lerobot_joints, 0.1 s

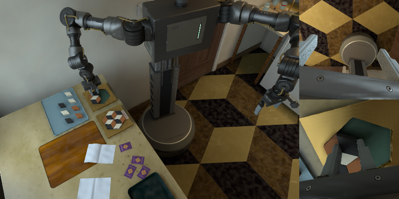R joints 88 137 -133 125 -51 -22 57, -5 -545 33, 0 0 -100, -21 98 0, 29. L joints 105 31 -114 90 -74 13 148, 571 272 206, 0 0 -100, 0 -100 0, 110. Torso joints 886. Base. Camera 947 -482 1108, -57 19 -80, 34 94 -2
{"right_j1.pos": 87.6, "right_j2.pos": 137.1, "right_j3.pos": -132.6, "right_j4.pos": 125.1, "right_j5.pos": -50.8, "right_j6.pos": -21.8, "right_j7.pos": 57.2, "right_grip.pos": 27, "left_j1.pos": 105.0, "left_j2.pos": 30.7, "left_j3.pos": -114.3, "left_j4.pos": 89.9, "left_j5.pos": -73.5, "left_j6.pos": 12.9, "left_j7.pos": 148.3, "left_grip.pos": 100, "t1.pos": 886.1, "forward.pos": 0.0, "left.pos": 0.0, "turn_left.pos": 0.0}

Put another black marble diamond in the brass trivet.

{"right_j1.pos": 87.6, "right_j2.pos": 137.1, "right_j3.pos": -132.6, "right_j4.pos": 125.0, "right_j5.pos": -50.8, "right_j6.pos": -21.8, "right_j7.pos": 57.2, "right_grip.pos": 41, "left_j1.pos": 105.0, "left_j2.pos": 30.7, "left_j3.pos": -114.3, "left_j4.pos": 89.9, "left_j5.pos": -73.5, "left_j6.pos": 12.9, "left_j7.pos": 148.3, "left_grip.pos": 100, "t1.pos": 886.1, "forward.pos": 0.2, "left.pos": 0.0, "turn_left.pos": 0.0}
